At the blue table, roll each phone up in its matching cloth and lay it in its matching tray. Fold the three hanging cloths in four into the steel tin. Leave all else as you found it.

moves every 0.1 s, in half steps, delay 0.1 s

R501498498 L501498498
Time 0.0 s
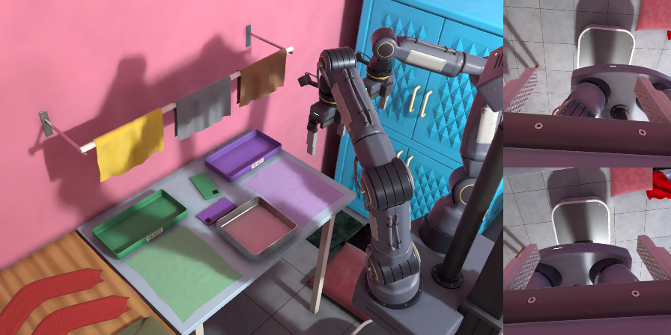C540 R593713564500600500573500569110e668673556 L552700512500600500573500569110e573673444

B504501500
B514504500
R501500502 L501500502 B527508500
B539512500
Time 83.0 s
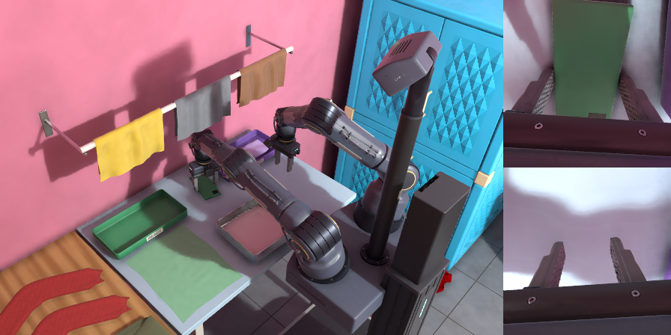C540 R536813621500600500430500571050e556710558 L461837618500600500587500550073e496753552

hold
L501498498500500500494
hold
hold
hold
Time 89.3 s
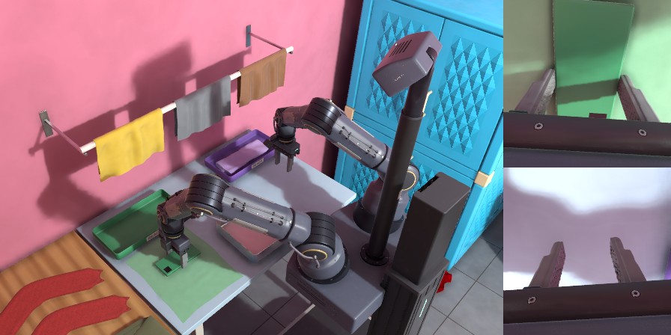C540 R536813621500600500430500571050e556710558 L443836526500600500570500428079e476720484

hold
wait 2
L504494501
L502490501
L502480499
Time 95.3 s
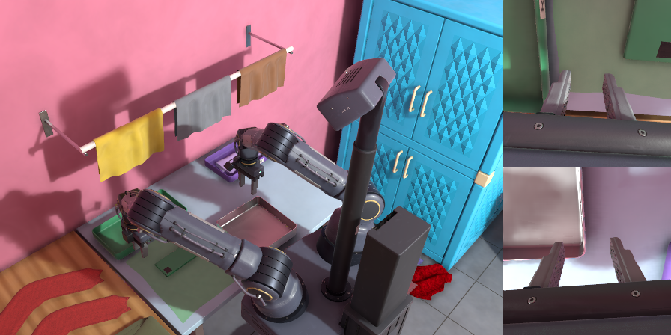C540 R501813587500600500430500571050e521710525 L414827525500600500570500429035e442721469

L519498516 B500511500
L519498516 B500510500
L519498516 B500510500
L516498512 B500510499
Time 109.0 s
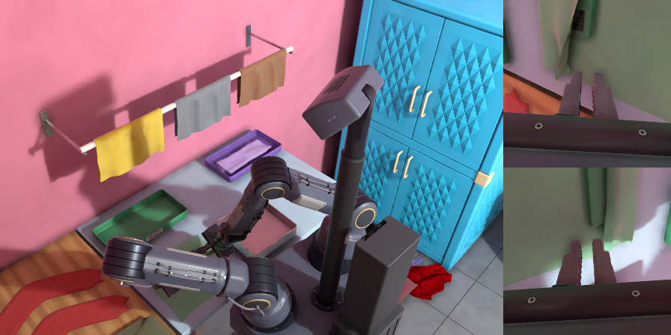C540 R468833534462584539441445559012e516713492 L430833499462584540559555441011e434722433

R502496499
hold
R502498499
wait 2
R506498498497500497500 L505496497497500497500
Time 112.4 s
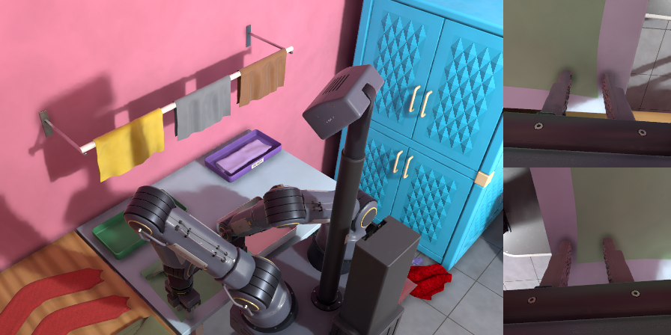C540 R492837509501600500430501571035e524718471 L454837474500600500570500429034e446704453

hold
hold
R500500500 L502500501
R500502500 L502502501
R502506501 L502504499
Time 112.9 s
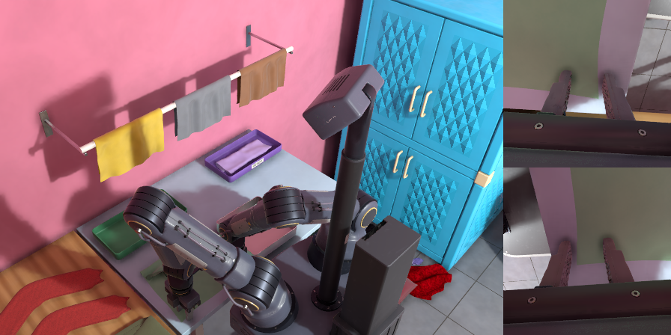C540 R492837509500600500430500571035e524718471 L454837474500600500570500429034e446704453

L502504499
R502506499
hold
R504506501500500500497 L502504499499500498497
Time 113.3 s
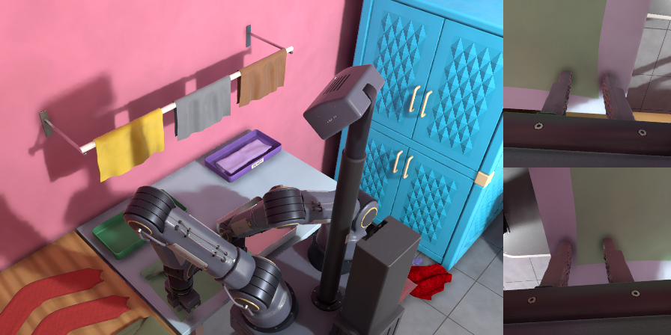C540 R492837509500600500430500571035e524718471 L454837474499600500570500429034e446704453

hold
R502504501499502498494 L502504499500500500494
R501504502 L501504502
R501504502498500499496 L501504502498500499496
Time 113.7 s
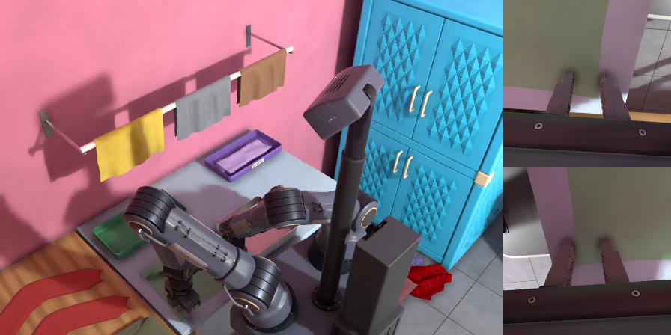C540 R491837509500600500430500572028e524719471 L454837474499600501570501429028e446704453

hold
R501506502500500500497 L501504502499500498497
L499504502
R501506504500500500497 L499504502500500500497
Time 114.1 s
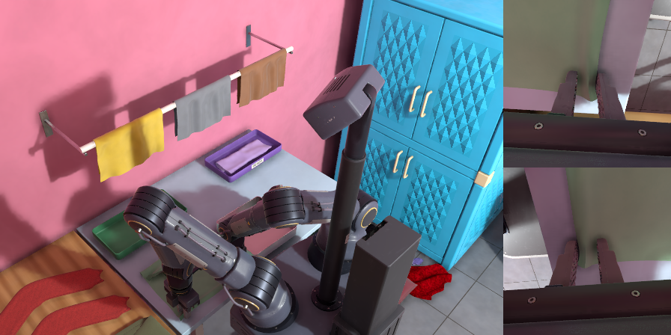C540 R491837509500600500430500572021e524719471 L454837474500600500570500429021e446704453

R499504504 L499504504
R499504504499500498497 L499502502498500501497
L499504504
R501506504500500500497 L499504502500500500497
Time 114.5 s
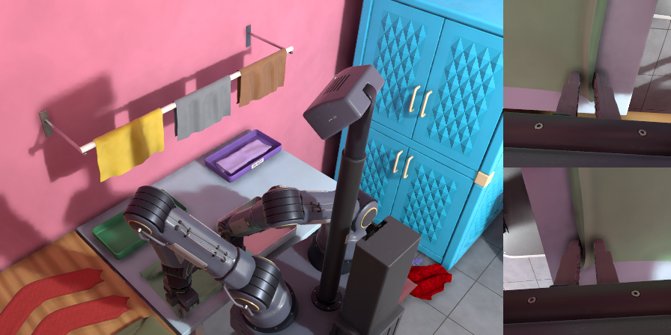C540 R490837510500600500430500571015e523719471 L453837475500600500570500429015e446704453

R501506504 L499504502
R501506504500500500497 L499502502499500498497
R499506504 L499504502
R501506504499500498495 L499504502500500500495
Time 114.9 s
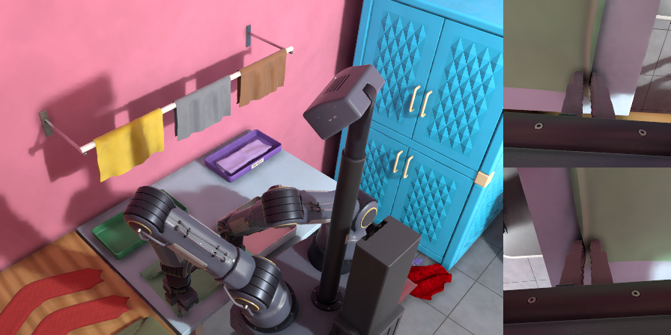C540 R490837511500600500430499571007e523719472 L453837475500600500570500428008e446704453

R501504504 L499504502
R499506504 L497504505
R498506507 L495504505
L497502505
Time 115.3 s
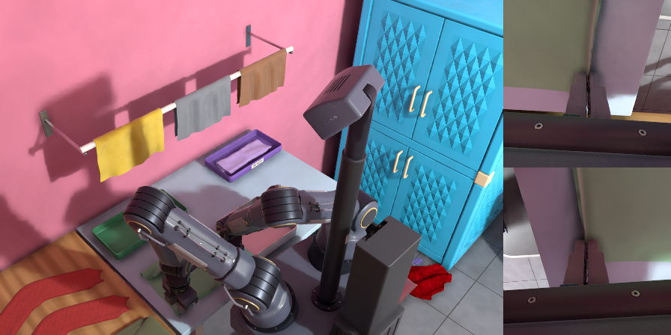C540 R489837511500600500430500571002e522719472 L452837476500600500570500428002e446704453

L499504502
R502506501
hold
hold
R501500502501500502500 L499498502
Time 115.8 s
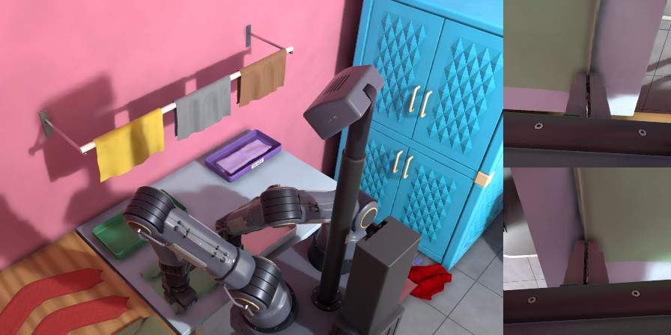C540 R489837512500600500430500571002e522719473 L452837476500600500570500428002e446704453

R499492504 L497490505501500502500
R498478507503500503500 L496478507503498503500
R494466510 L494466508503498503500
R491458513505500505500 L490456511503500505500
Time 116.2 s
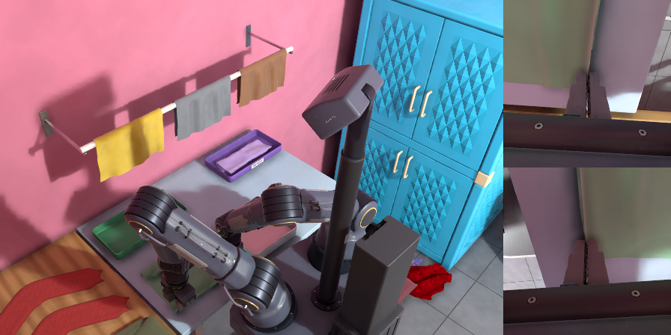C540 R488833513498600502430498571002e524717472 L450833478498600502570502429002e449701450

R488454516505500505500 L488454516505500505500
R484452519505500505500 L486454518505500505500
R483456521503500503500 L482456519503500503500
R481458524503500503500 L479458522503500503500
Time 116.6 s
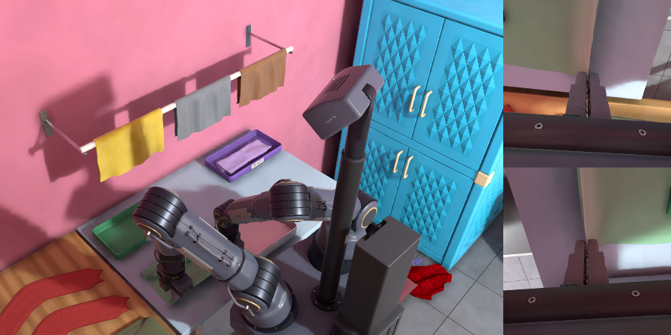C540 R484823517495600505430493571002e528713472 L447823482495600505570507429002e455695443

R480460526503500503500 L478458525503500503500
R476460527503500503500 L476460527503500503500
R477464529 L475464529
R475470529502500501500 L475470529
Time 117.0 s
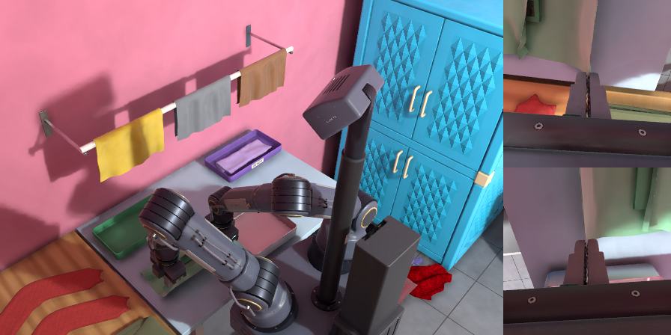C540 R479815523493600507430491571002e528711474 L441815487493600507570509429002e459693440

R473474532 L473472530
R471476532499500498500 L471476532
R470478535497500497500 L470478535498500499500
R470482537497500497500 L468482535497500497500
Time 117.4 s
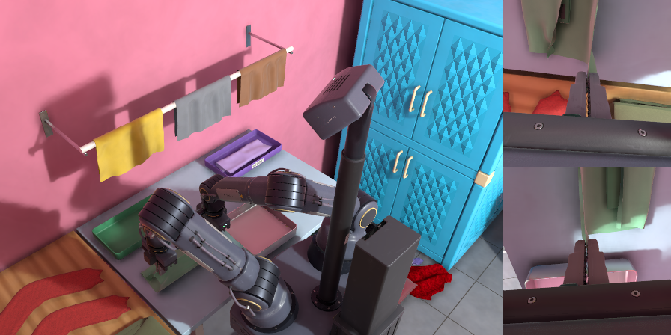C540 R472810530494600506430492571002e524712479 L435809495494600506570508429002e457694441

R469486537495500497500 L466486536497500495500
R470494535495500497500 L467494533495500495500
R468500535495500497500 L468500535495500497500
R470508535495502495500 L470506535495500497500
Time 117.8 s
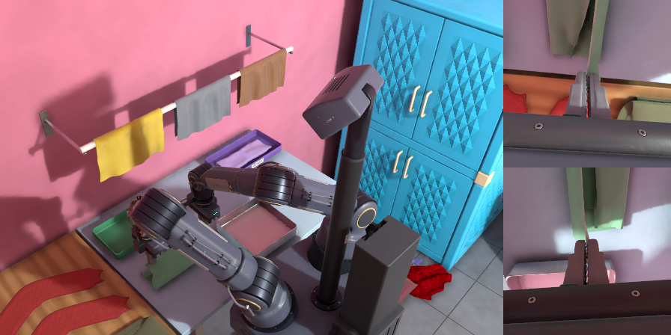C540 R464808538497600503430496571002e517714488 L427808503498600503570503429002e451699446

R470514535494500493500 L469512533493500496500
R470518535494500493500 L469518533492500494500
R472520534492500494500 L469520533494500493500
R473522532493500496500 L473522530495500495500
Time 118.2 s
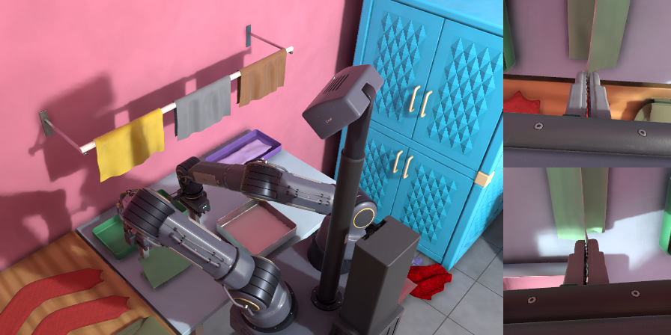C540 R457812545503600497430504571002e509721499 L420812510503600498570496429002e444706454

R475524529495500495500 L474524528495500495500
R476530527495500495500 L476530527495500495500
R478534527495500497500 L476534525495500497500
R481538524495500497500 L478536525495500497500
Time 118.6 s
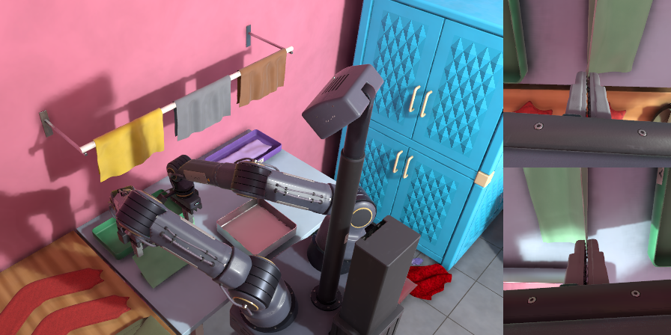C540 R451819552506600493430509571002e503730508 L414819516507600493570491429002e438715462

R481540524495500497500 L481538522495500497500
R483540521495500495500 L484540519495500497500
R486540518495500495500 L484542517495500497500
R489540513 L487538514495500497500
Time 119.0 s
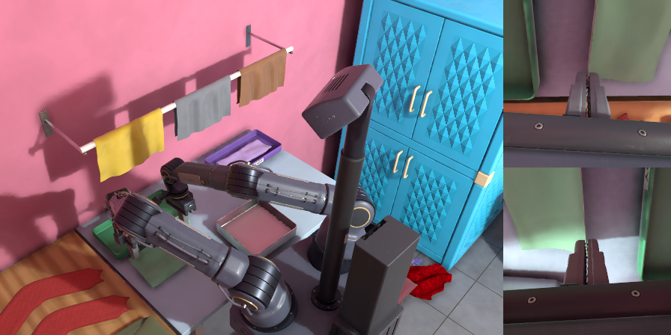C540 R447828556510599489430515570002e499740518 L410828521510599490570486430002e434725469

R492534510497500497500 L490532511495500497500
R496524507 L495524505
R499516504 L499516504499500498500
R502506501
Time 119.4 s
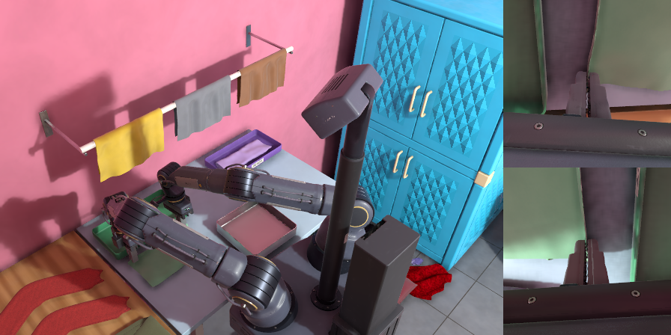C540 R445834558512599488431517570002e498746522 L408834522512598487569482430002e433732473

hold
hold
R502498501498500501510 L502498499499500502506
R501500502 L500500500499500502510
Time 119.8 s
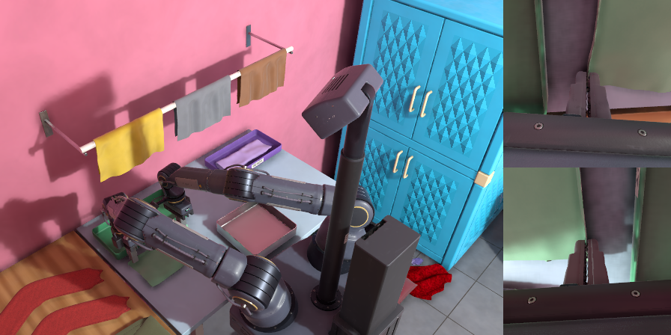C540 R445834558512598487431517570002e498747523 L408834522512598487569482430002e433732473

R499500504 L499498502501500504500e497506497
R495498505503500503500 L498498507503500505500
R492494510508502506500 L494494510508500506500
R491490513511500510500 L493490512510500508500
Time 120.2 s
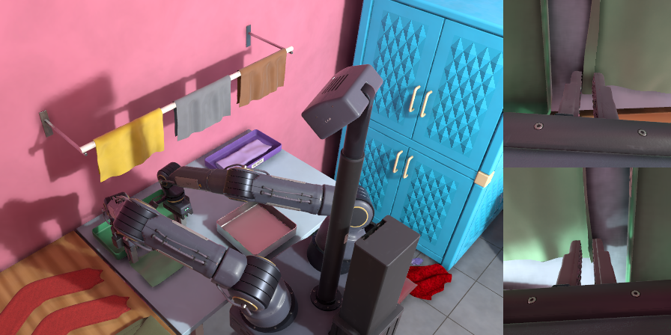C540 R444834560509599489431514571012e498747523 L407834524509599490570487430012e432732472

R493484512509500510500 L494484510508500508500
R496478509508500506500 L498480509506500509500
R500478508505500505500 L502478506
R503482503 L503480503503500503500
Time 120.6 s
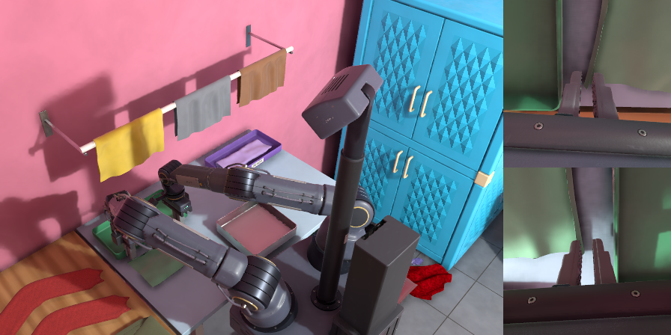C540 R442830562504600495430506571012e498743520 L405830526503600495570494429012e433728470

R504488501 L502486501502500501500
hold
R502498501
hold
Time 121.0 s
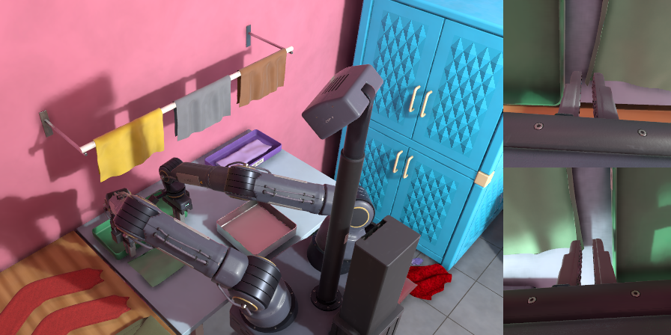C540 R442829562504600495430506571012e498742520 L405829526503600496570495429012e434727470

hold
R508494498502500501503 L508494500501500502506
R514486498505500503508 L516488500502500501523
R525472500505500505500 L529478501505500503500
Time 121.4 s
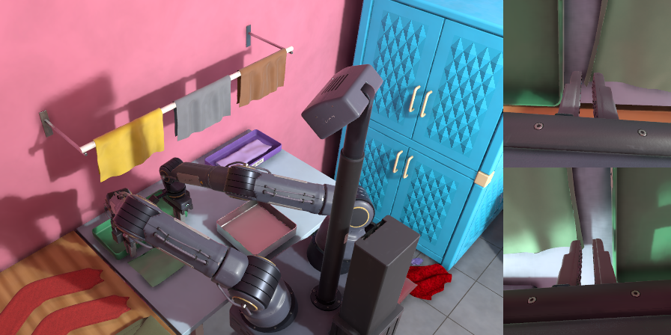C540 R444828562503600497430504571013e499740517 L407828526502600497570496429012e434725469

R535462501506500507511 L542476501507500504540
R548458500508500506500 L559482503
R556458500505500505504 L571492502501502502533
R560458501503500503500 L575498501
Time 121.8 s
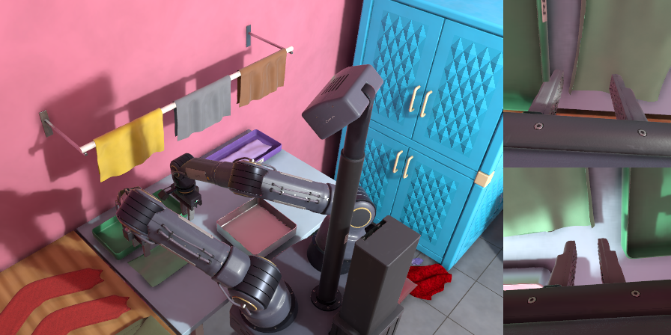C540 R453819562498600502430498571028e504728509 L419824526500600500570500429065e438717468

R562458500503500503504 L574498499500500500517
R559456497505500503500 L570500498
R557452497505500503504e538446478 L564500500500500500505
R555450498505500505500 L553508498
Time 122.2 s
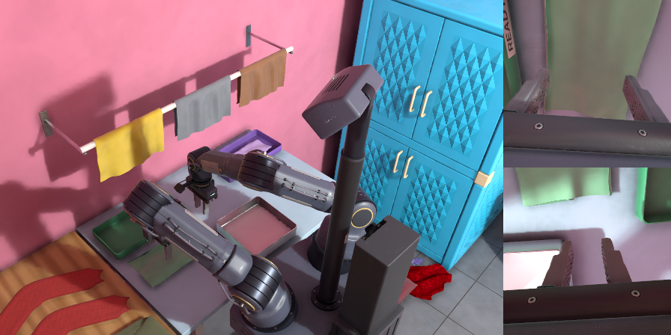C540 R465810562495600505430494571036e511716504 L433825526500600500570500429088e443713470

R553450496505500505503 L547514498500500500505
R548454493507500504500 L539518498
R540458496507500504500 L531518498
R526470497 L520514499499502498500
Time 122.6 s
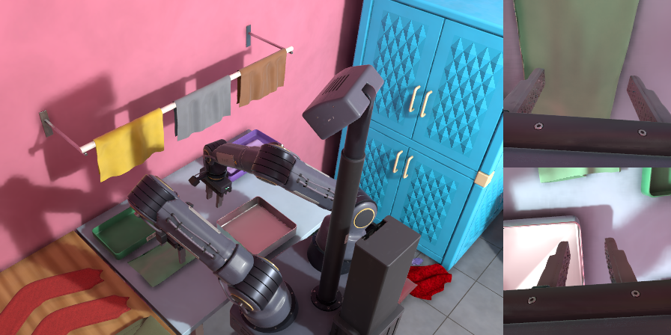C540 R475800561491599509431487571039e520706498 L441829526500600500570500429093e444712473

R516482498502500501500 L512508499
R508492500 L504504501
hold
R504498499 L502498499
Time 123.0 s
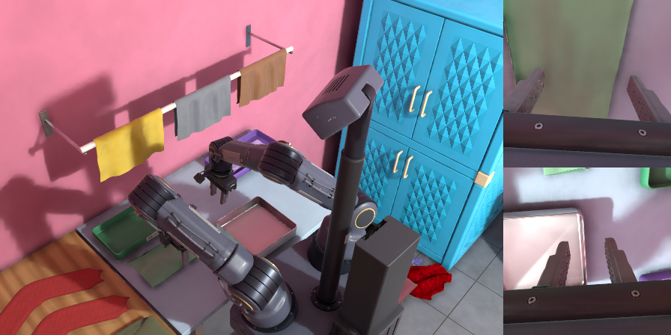C540 R477798561491599511431486571039e522704496 L443830526501600500569499428093e444713474

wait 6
L502504499501500502500
L502510499
L502516501
L502520501500502500500
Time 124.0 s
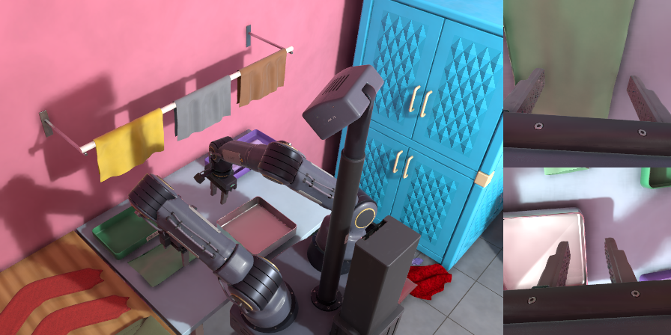C540 R477798561491599511431486571039e522704496 L443832526500600500569500428093e444714475

L502518501
L502512499501502502500
L502506499
hold
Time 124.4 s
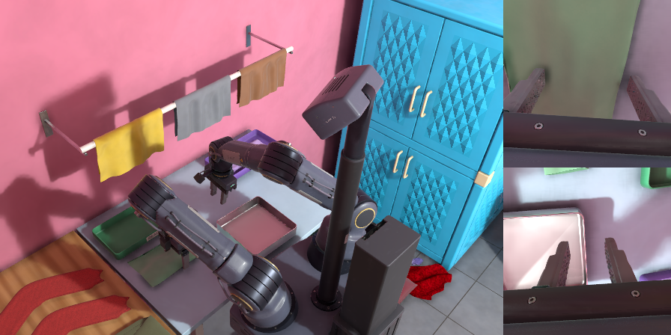C540 R477798561491599511431486571039e522704496 L443835526499600500568500427093e443716477

hold
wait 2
L502500499
L502502499
L502504499
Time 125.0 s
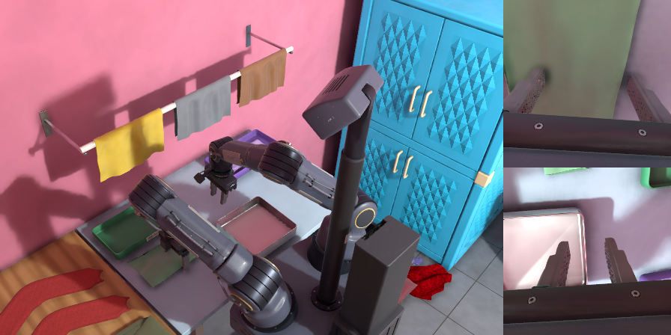C540 R477798561491599511431486571039e522704496 L443836526499600500568500427093e443716477

hold
L502502499
hold
hold
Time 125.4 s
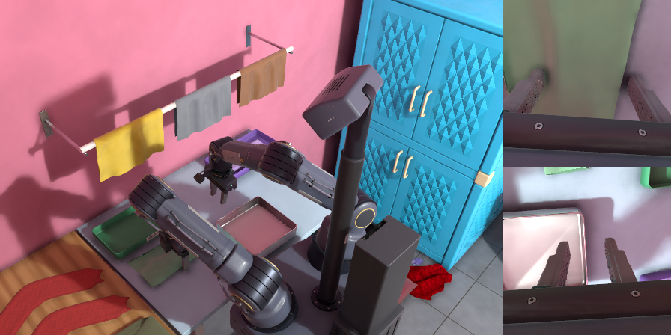C540 R477798561491599511431486571039e522704496 L442837526499600500568501427093e443717477

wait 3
L502500499
hold
hold
L502500499500500500493
hold
hold
L504500499500500500493
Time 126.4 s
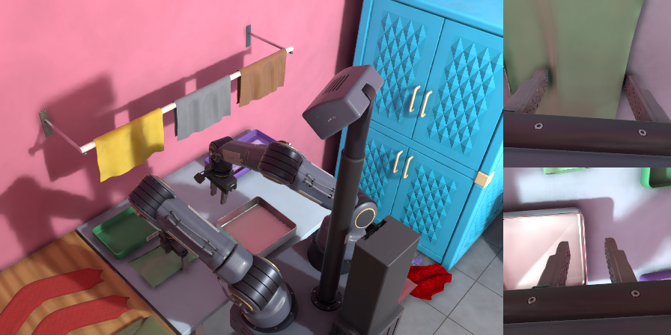C540 R477798561491599511431486571039e522704496 L442837526499600500568501427086e443717477

hold
L502498499500500500493
hold
L502500499498500501493
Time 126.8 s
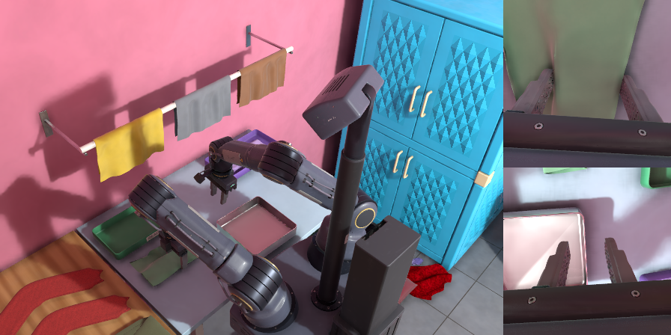C540 R477798561491599511431486571039e522704496 L442837526499600501568501427074e443716477

hold
hold
hold
L504500499499500498493
L504500499499500498504
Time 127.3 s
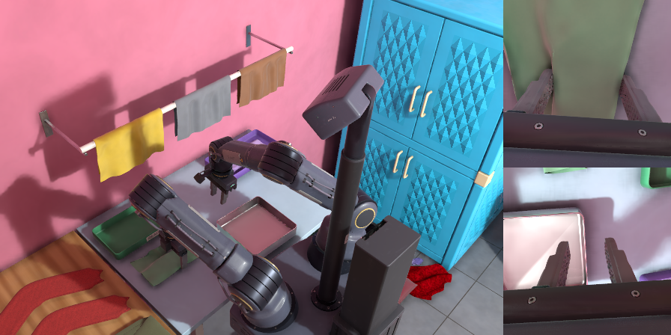C540 R477798561491599511431486571039e522704496 L442837526499600500568501427072e443716477

L502500499
hold
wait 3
L502494499
L502486499
